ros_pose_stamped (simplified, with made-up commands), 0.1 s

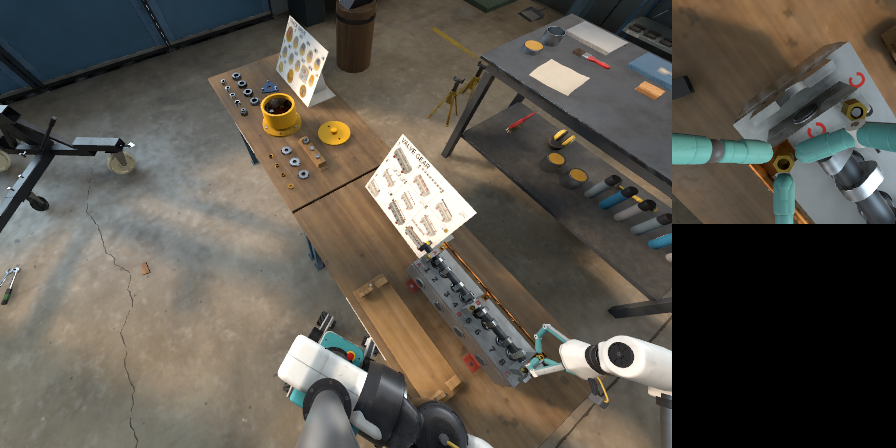R 334 -505 173, 0 1 -100, 11 99 1, 19, tips 0 -16 167, 14 8 167, -14 8 167. Base. Camera 87 17 1017, 39 21 -89, 46 -89 -1
pose: {position: {x: 0.3342, y: -0.5055, z: 0.1728}, orientation: {x: -0.056, y: -0.998, z: -0.004, w: 0.001}}
gripper: {position: 0.0191}
thumb: {thumb_x: 0.0000, thumb_y: -0.0159, thumb_z: 0.1670}
index: {index_x: 0.0136, index_y: 0.0081, index_z: 0.1675}
middle: {middle_x: -0.0139, middle_y: 0.0082, middle_z: 0.1671}
base: {forward: 0.0000, left: 0.0000, turn_left: 0.000}

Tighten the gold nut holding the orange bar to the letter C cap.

pose: {position: {x: 0.3338, y: -0.5056, z: 0.1727}, orientation: {x: -0.060, y: -0.998, z: -0.004, w: 0.002}}
gripper: {position: 0.0186}
thumb: {thumb_x: 0.0000, thumb_y: -0.0139, thumb_z: 0.1673}
index: {index_x: 0.0123, index_y: 0.0072, index_z: 0.1674}
middle: {middle_x: -0.0119, middle_y: 0.0068, middle_z: 0.1673}
base: {forward: 0.0000, left: -0.0001, turn_left: 0.000}
